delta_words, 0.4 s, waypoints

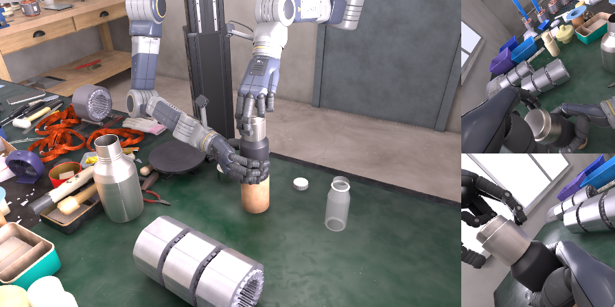R 54 498 738, 99 13 -11, -11 0 -99, 43, tips 16 19 123, 22 78 125, 4 76 124, -12 80 121, -27 87 109. L 28 395 737, 2 100 3, 40 -3 91, 68, tips 15 -5 124, 23 -88 125, 6 -88 125, -10 -41 63, -22 -40 56. Camera 646, -3 55 84, 100 5 0

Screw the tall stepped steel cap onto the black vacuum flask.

R right 0 tipaway 0 close 15t501527494i499484498m501493498r500496500l500495501 L right 1 up 1 near 1 tipnear 1 ccw 44 tipright 1 open 1t500501500i500499500m500500500r500500503l500500502
